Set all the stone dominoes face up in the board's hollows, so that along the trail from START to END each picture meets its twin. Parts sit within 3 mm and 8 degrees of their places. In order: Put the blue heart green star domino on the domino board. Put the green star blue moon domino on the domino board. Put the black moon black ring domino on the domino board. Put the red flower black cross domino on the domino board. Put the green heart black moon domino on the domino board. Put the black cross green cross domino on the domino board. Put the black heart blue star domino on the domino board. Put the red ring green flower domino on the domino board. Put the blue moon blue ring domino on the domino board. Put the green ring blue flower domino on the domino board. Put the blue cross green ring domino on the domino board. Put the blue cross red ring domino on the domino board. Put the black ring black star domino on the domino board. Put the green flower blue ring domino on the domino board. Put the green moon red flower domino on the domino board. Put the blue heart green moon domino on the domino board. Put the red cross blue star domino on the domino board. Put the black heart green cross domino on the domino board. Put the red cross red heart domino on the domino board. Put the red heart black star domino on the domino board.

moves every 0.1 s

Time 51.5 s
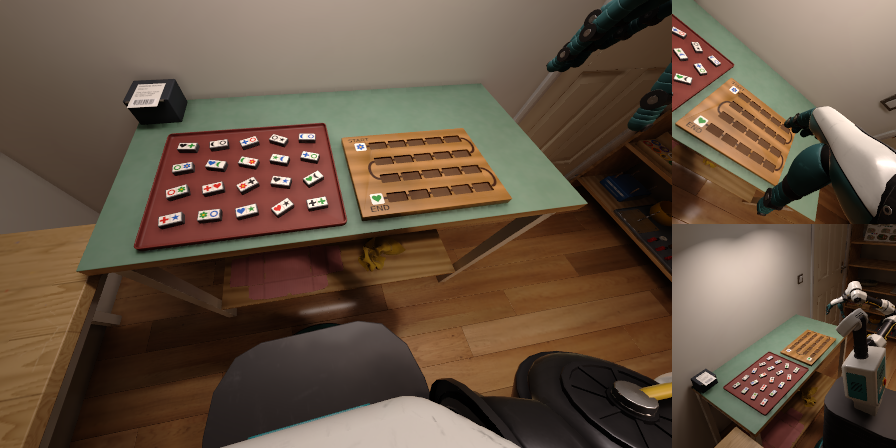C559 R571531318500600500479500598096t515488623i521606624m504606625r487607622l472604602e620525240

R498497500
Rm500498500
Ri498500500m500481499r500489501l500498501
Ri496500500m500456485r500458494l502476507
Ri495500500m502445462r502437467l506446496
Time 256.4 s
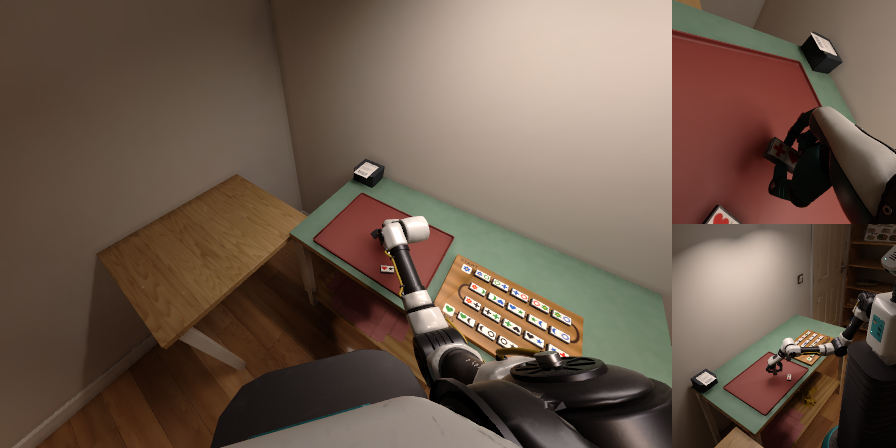C548 R546670378500600501482499598013t517527606i518566608m506544563r490542556l478542551e549628276

R542495463499464500500
R541495463499464500500
R542496463499465501500
R542497464499466501500
R542497464500466501500
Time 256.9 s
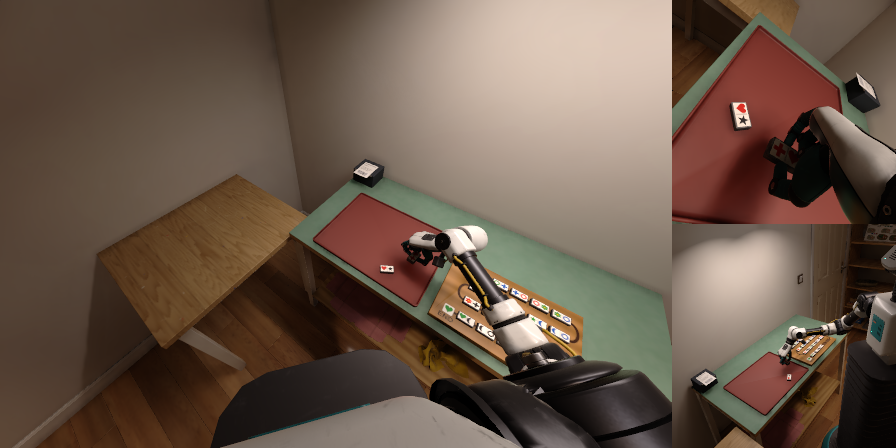C548 R567668359501600500427500569013t517527606i518566608m506545563r490543556l478542551e587616265

R543498464499465501500
R543498464499466501500
R544498464499466501500
R546498462500464500500
R548499461500462500500
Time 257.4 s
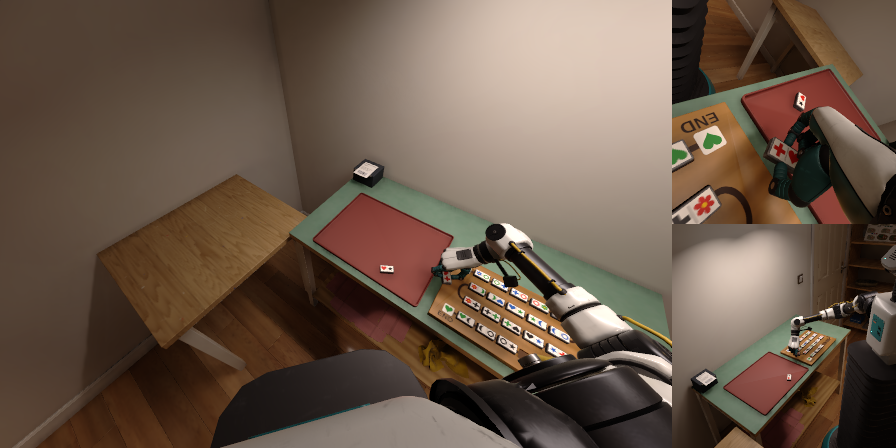C548 R586669342500600501402500518013t517527606i518566608m506545563r490543556l478542551e605596265

R549500460499461500500
R549500459499460500500
R549501458499460500500
R549501458499461499500
R547502459499463499500
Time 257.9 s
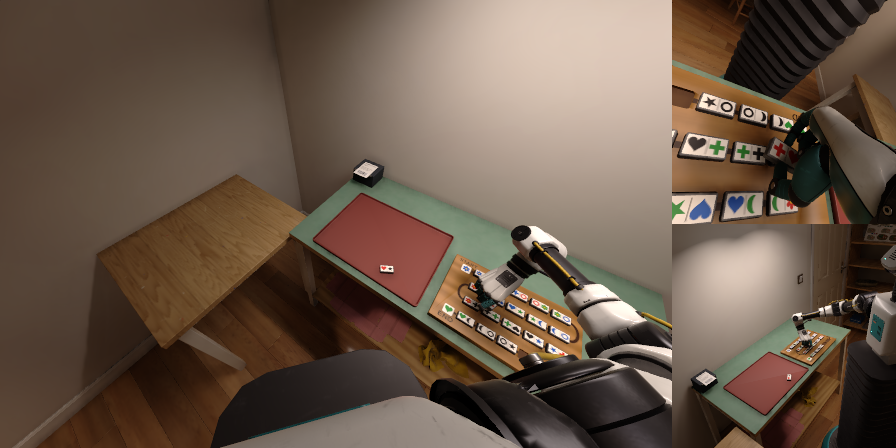C548 R613670319499600501417500444013t517527606i518566608m506545563r490543556l478542551e607593267

R540501464499468499500
R530501473499476499500
R521500481499484498500
R510499491499492498500
hold
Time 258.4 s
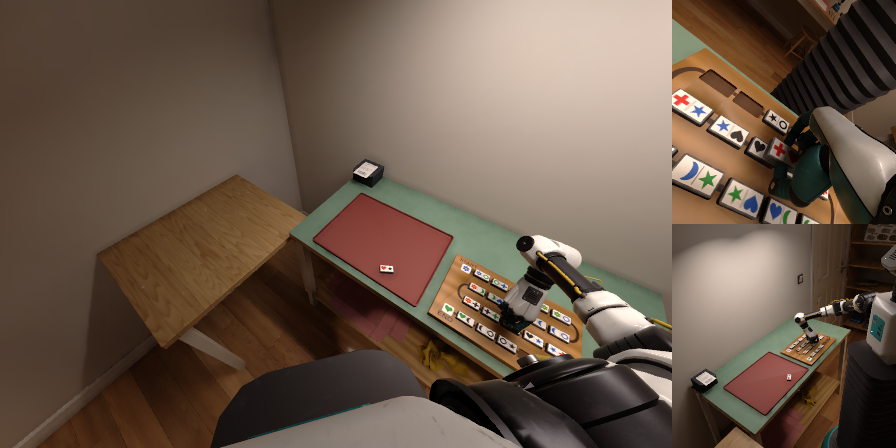C548 R625671309500600500439500421013t517527606i518566608m506545563r490543556l478542551e608592265

R499498499
hold
hold
R499497499500500500500 B496499500
B487497500
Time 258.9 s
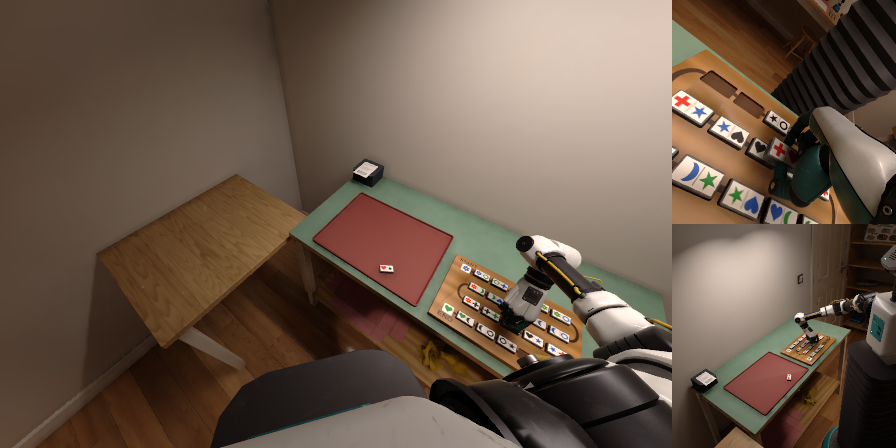C548 R625671309500600500439500421013t517527606i518566608m506545563r490543556l478542551e608592264

B476494499
B465492499
R501498495 B457490499
B452488499
B451488498
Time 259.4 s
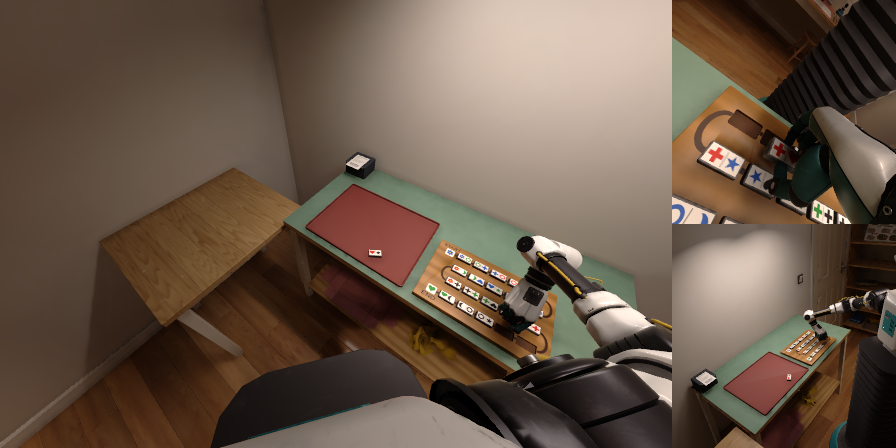C548 R625671309500600500439500421013t517527606i518566608m506545563r490543556l478542551e608592264

B455489499
B464491499
B475494499
B487497499
hold
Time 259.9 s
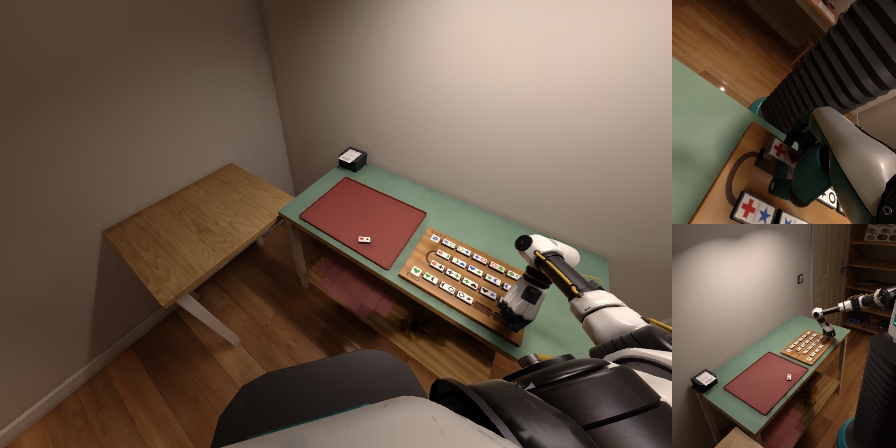C548 R624671311500600500439500421013t517527606i518566608m506545563r490543556l478542551e606593267

hold
hold
hold
hold
hold
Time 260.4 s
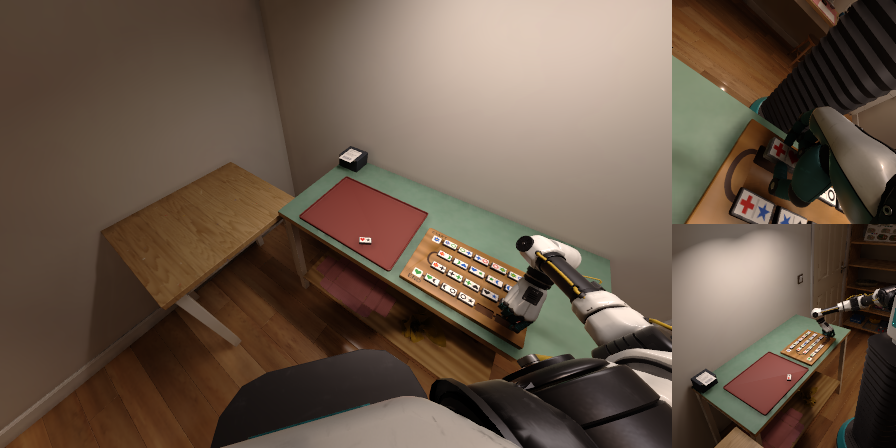C548 R625671309500600500439500421013t517527606i518566608m506545563r490543556l478542551e607592265

hold
hold
hold
hold
R498506500499500500500
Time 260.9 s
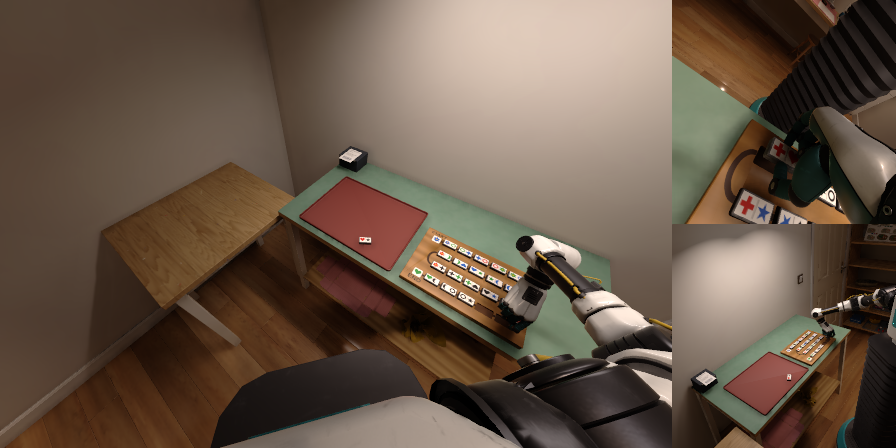C548 R625671309500600500439500421013t517527606i518566608m506545563r490543556l478542551e607592265

R498514501498500500500
R497516502
R497512501499499499500
R498508500
R498506499
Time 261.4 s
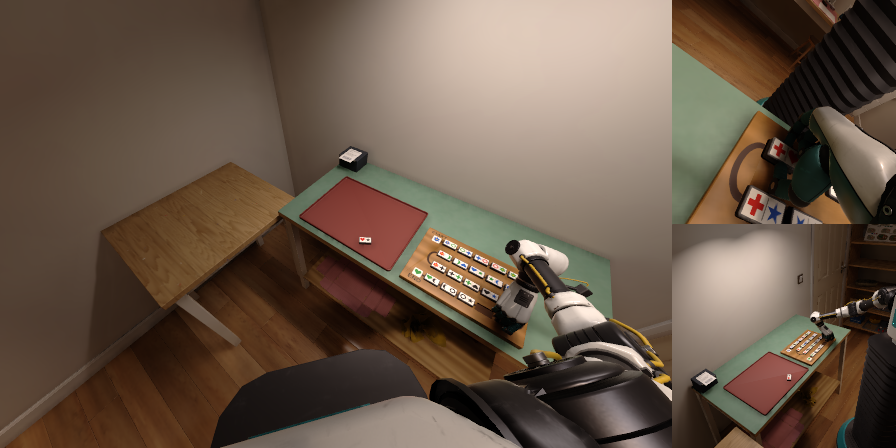C548 R625679310500600498440498420013t517527606i518566608m506545563r490543556l478542551e600600269

R499504499
R498503499
R498501499
hold
hold
Rt500502499i500496498
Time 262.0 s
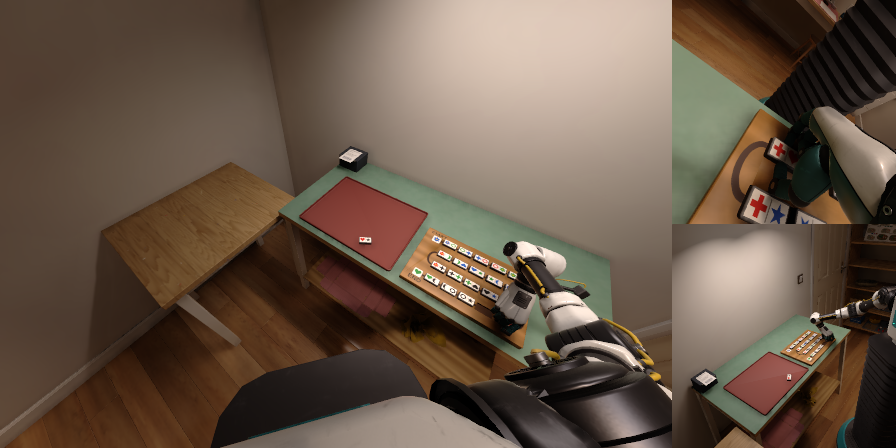C548 R625680310501600498440498420013t517527606i518566608m506545563r490543556l478542551e599602271

R499498500t500499500i500499500
Rt500498500i500502500
R499496500t500496500i500503500
R499491500
R498486501500501500500t500498500
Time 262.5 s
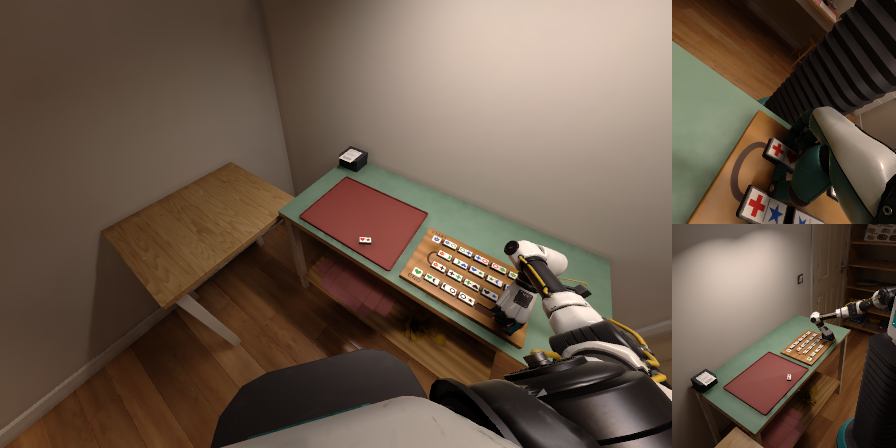C548 R625678310501600498440499420018t517524606i517569608m506545563r490543556l478542551e600601270

R491481505500506500500t499497500i499503500m500500501r500499501l500500501
R482478512500512500500t499498500m500499505r500498504l501498503
R470480522500521500500m500500506l500499503
R460486530500529500500m500500506r500499506l500498505
R454491536500534501500m500500506l500500503
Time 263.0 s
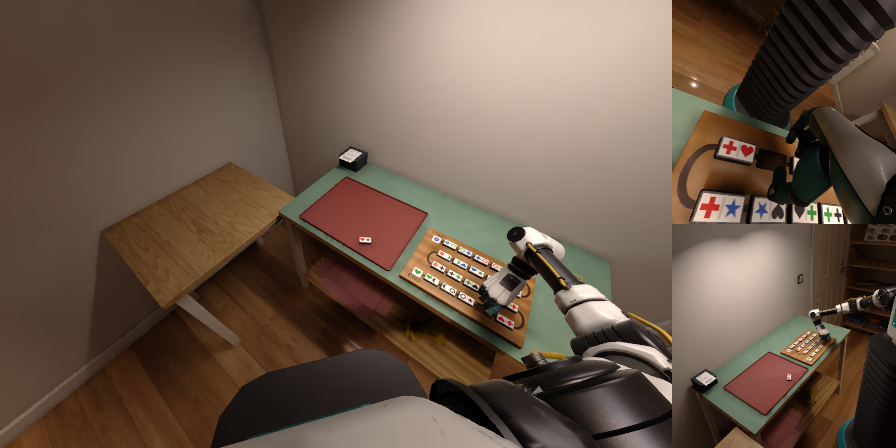C548 R612671320501600498417499444021t517522606i517572608m506545570r490541562l478540556e604596268

R450494540501537501500m500499505r500500502l500500503
R448496541501538500500r500500502
R448497540501538500500r500500502
R448498540501538500500m500500501r500500502l501500501
R449498540501537500500r500500502
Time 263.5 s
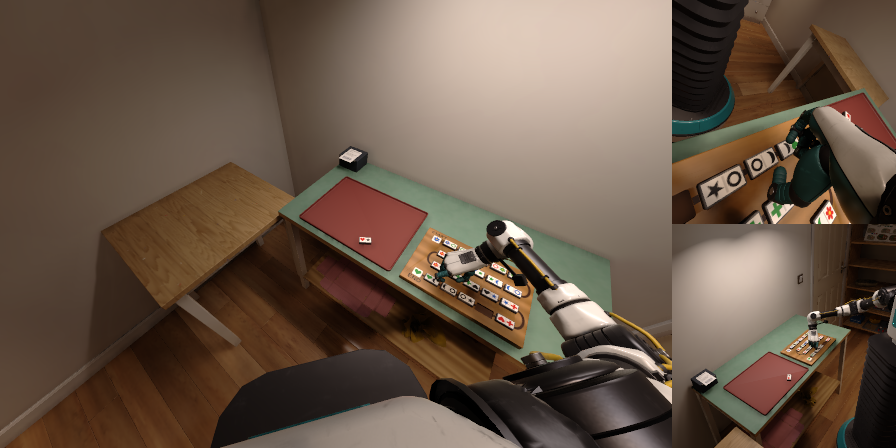C548 R586670341500600498400500507021t517522606i517572608m506544574r490541565l478540558e602599268

R451499539501535500500
R451500538501535500500r500499501l500499501
R452501538501535500500
R453501537502535499500
R454501537502534499500
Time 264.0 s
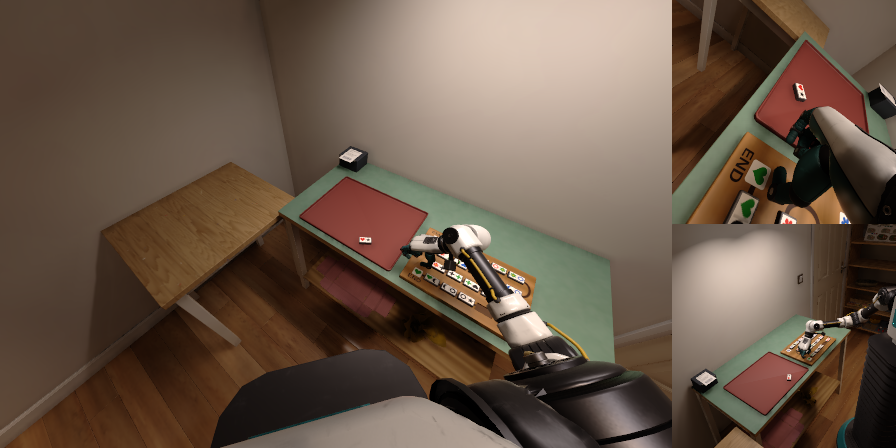C548 R563671360499600499423500563021t517522606i517572608m506544574r490540566l478539559e588614267

R454501537501534499500
R455502536501533499500
R455503535501532499500
R456503535501532499500
R456503535500532498500
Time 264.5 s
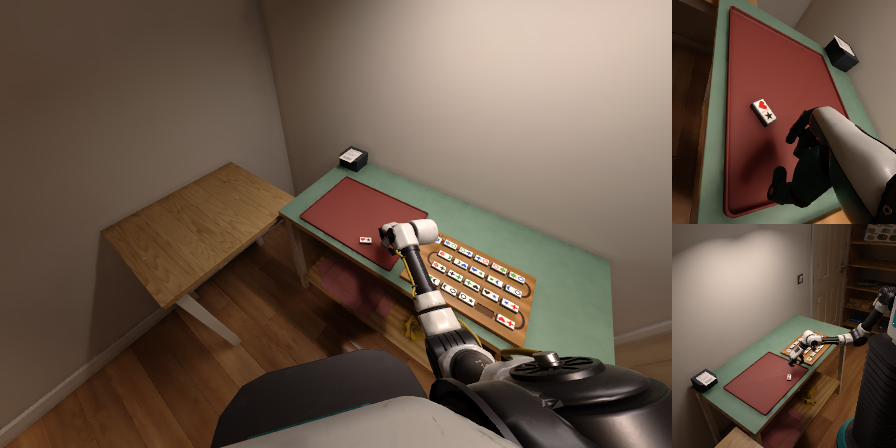C548 R541672378498600500470500595021t516522606i517572608m506544574r490540566l478539559e555627275

R457503533500530498500
R461503529500527498500
R471502521501520498500
R480500513501513499500
R490499505501507499500
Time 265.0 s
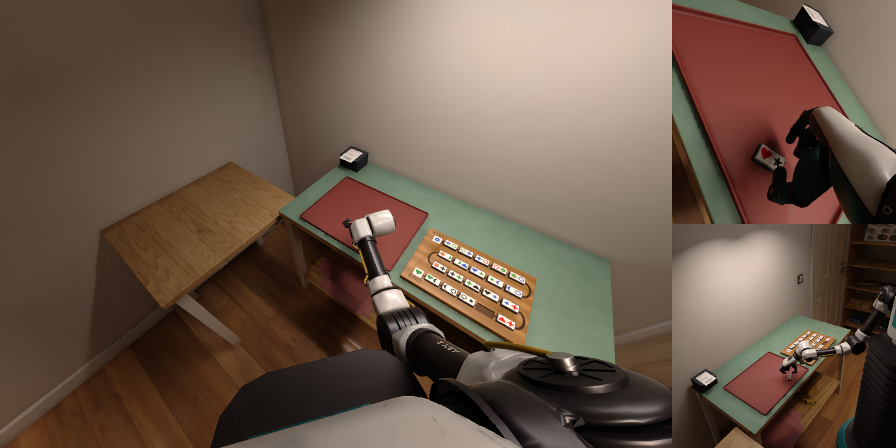C548 R527674390499600500506500600021t516522606i517572608m506544574r490540566l478539559e531624285

hold
R499499499
hold
hold
R499507498
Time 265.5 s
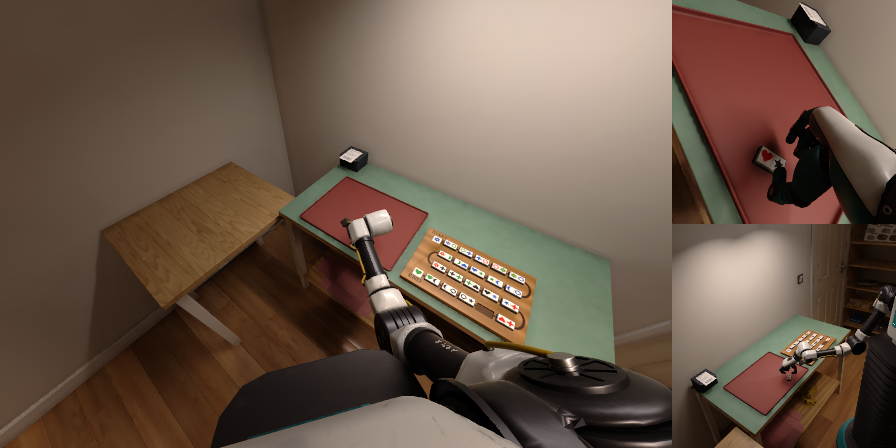C548 R526674390500600500507500600021t516522606i517572608m506544574r490540566l478539559e529623286

R499515497i500499500
R499519497t500503500i500497499m500500499r500500499l501500499
R499517499t501505500i501495500m500499500r500501500l501500500
R499512499i501495500m500499500
R499507499i501495500m500500501
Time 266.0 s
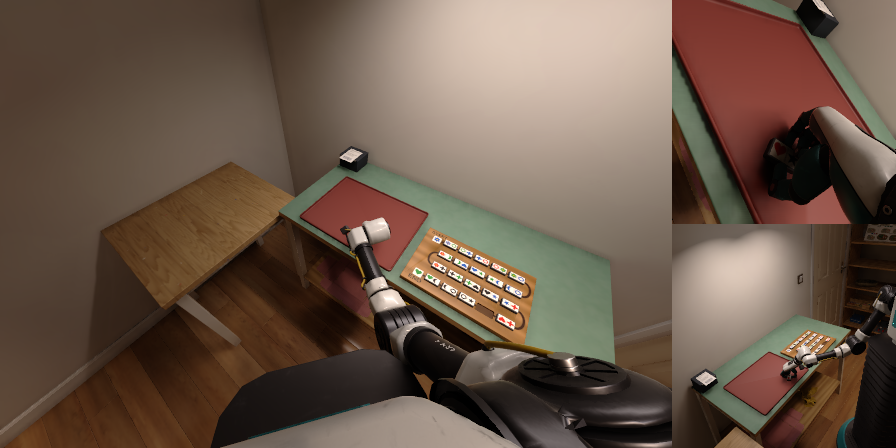C548 R526683390500600500507500600014t517526606i518567608m506543574r490541566l479539559e529623286

Rt500502500i500499500
Rt500499499i500498499m500501500
Rt500502498i500496498m500500497r500500498l500500498
R500499499t500504498i501494497r500500497
Ri501495498m500500497l501500497
Rt500505499i501493498m500500497r500500497
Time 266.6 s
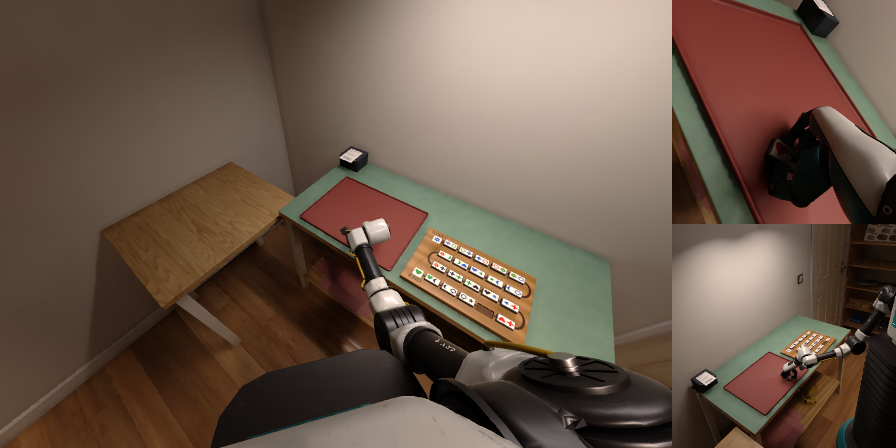C548 R526684390500600500507500600013t517527606i518566607m506543572r490541564l479539557e529623286

Rm500500497r500500497l501500498
Rm500500497r500500497l500500498
R500498499m500500497r500500497l500500498
R500492499
R500485498500499500500m500500497r500501497l500501498
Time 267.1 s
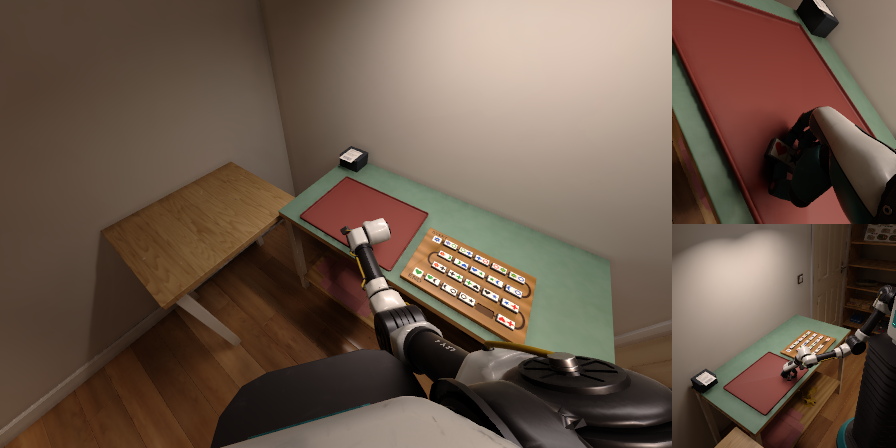C548 R526683389500600500507500600013t517527607i517566608m506544567r490540559l479539554e529623286

R505479495500495500500
R513477488500489500500m500500497l500501498
R524474480500480500500m500501498r499501498
R533474473500472500500
R539481468500467500500
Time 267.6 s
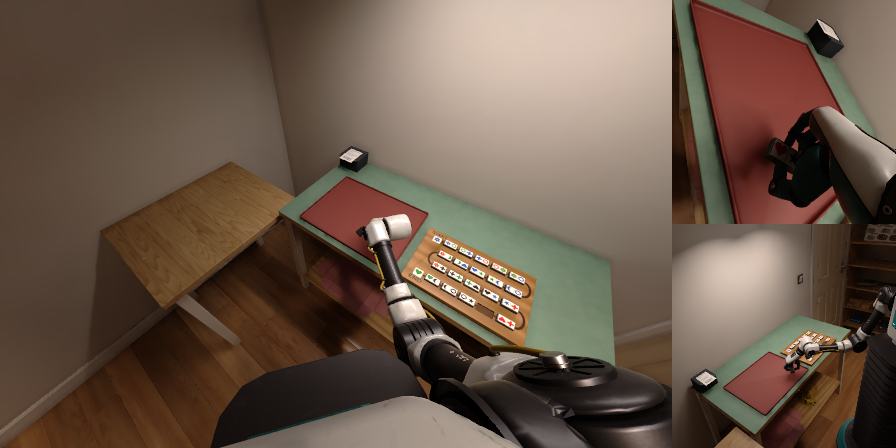C548 R535672382501600500482500598013t517527607i517566608m506544563r490542556l479541552e542627279

R542489465499464500500r500501499l500501499
R543494464499463501500
R542495464499463501500
R543495463500463501500
R544495463500462501500
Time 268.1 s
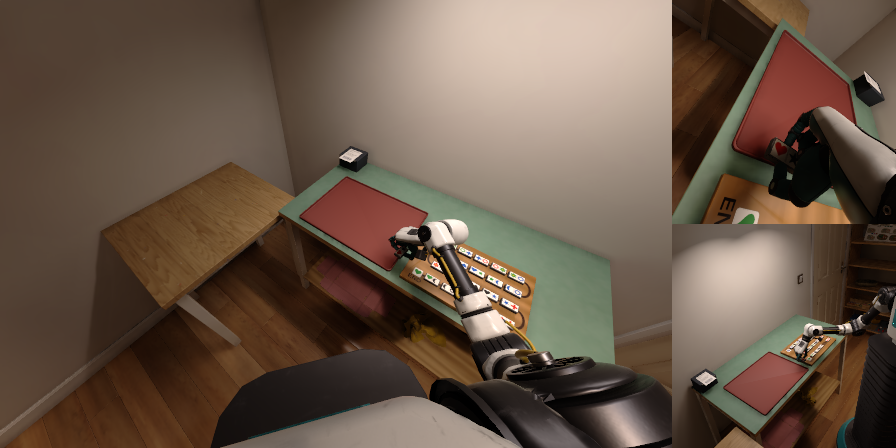C548 R554669366501600500431501572013t517527607i517566608m506545563r490543556l478542551e578620270

R546496462499461501500
R546497463499461501500
R547498463499461501500
R547499462499461501500
R548499461500460500500
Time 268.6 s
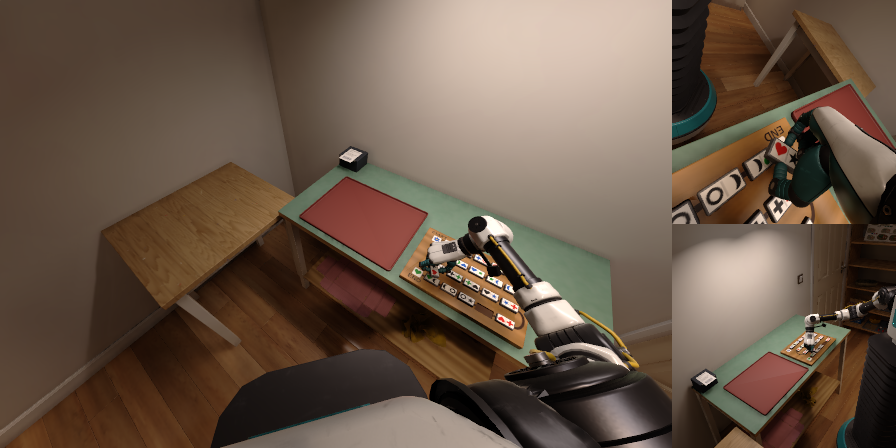C548 R578668348500600500401500512013t517527607i517566608m506545563r490543556l478542551e597604270

R548500461500460500500
R547501461499461500500
R547502461499461500500
R545502463499462500500
R539502467499467499500
